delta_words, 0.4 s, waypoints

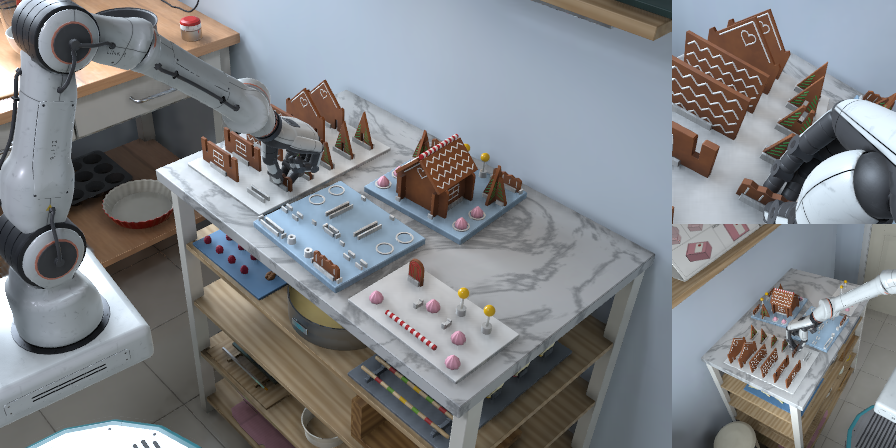R -107 991 1474, -11 99 13, 73 0 68, 4, tips 22 53 177, 34 79 178, 9 80 178, -14 57 94, -30 56 84. Base. Camera 1031, 1 61 79, 100 -1 0

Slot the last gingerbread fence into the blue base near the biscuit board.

R up 6 near 1 tipaway 0 close 4t501511497i499495498m499493498r500500493l501501493
